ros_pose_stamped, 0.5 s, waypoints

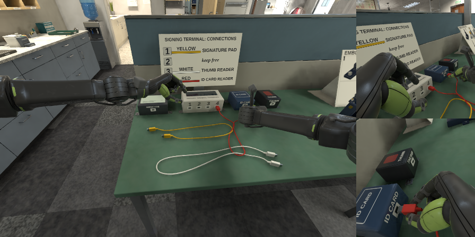R 724 -296 37, 85 10 -52, 9 -99 -6, 5, tips 14 32 125, 17 59 126, 7 45 63, -10 42 56, -22 41 51. L 562 38 191, 17 -71 -68, -80 30 -52, 16, tips 15 -25 125, 15 -69 126, 6 -43 74, -10 -40 66, -21 -39 59. Base. Head 5 39. Camera 108 8 451, 77 7 -63, 9 -100 0
right_pose: {position: {x: 0.7240, y: -0.2962, z: 0.0371}, orientation: {x: -0.871, y: -0.025, z: -0.488, w: 0.046}}
right_gripper: {position: 0.0049}
right_thumb: {thumb_x: 0.0139, thumb_y: 0.0322, thumb_z: 0.1248}
right_index: {index_x: 0.0169, index_y: 0.0586, index_z: 0.1261}
right_middle: {middle_x: 0.0069, middle_y: 0.0454, middle_z: 0.0630}
right_ring: {ring_x: -0.0100, ring_y: 0.0420, ring_z: 0.0562}
right_little: {little_x: -0.0217, little_y: 0.0415, little_z: 0.0512}
left_pose: {position: {x: 0.5620, y: 0.0380, z: 0.1912}, orientation: {x: 0.446, y: -0.800, z: 0.386, w: 0.106}}
left_gripper: {position: 0.0160}
left_thumb: {thumb_x: 0.0148, thumb_y: -0.0249, thumb_z: 0.1247}
left_index: {index_x: 0.0151, index_y: -0.0687, index_z: 0.1260}
left_middle: {middle_x: 0.0063, middle_y: -0.0433, middle_z: 0.0740}
left_ring: {ring_x: -0.0102, ring_y: -0.0400, ring_z: 0.0659}
left_little: {little_x: -0.0212, little_y: -0.0391, little_z: 0.0593}
base: {forward: 0.0000, left: 0.0000, turn_left: 0.000}
head: {pan: 0.093, tilt: 0.681}

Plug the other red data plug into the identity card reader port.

right_pose: {position: {x: 0.7321, y: -0.2954, z: 0.0364}, orientation: {x: -0.871, y: -0.011, z: -0.489, w: 0.051}}
right_gripper: {position: 0.0000}
right_thumb: {thumb_x: 0.0160, thumb_y: 0.0466, thumb_z: 0.1206}
right_index: {index_x: 0.0186, index_y: 0.0438, index_z: 0.1209}
right_middle: {middle_x: 0.0069, middle_y: 0.0450, middle_z: 0.0630}
right_ring: {ring_x: -0.0104, ring_y: 0.0415, ring_z: 0.0567}
right_little: {little_x: -0.0212, little_y: 0.0411, little_z: 0.0515}
left_pose: {position: {x: 0.5619, y: 0.0378, z: 0.1912}, orientation: {x: 0.446, y: -0.800, z: 0.386, w: 0.106}}
left_thumb: {thumb_x: 0.0147, thumb_y: -0.0251, thumb_z: 0.1247}
left_index: {index_x: 0.0149, index_y: -0.0686, index_z: 0.1259}
left_middle: {middle_x: 0.0063, middle_y: -0.0435, middle_z: 0.0735}
left_ring: {ring_x: -0.0102, ring_y: -0.0399, ring_z: 0.0659}
left_little: {little_x: -0.0208, little_y: -0.0391, little_z: 0.0593}
head: {pan: 0.092, tilt: 0.681}
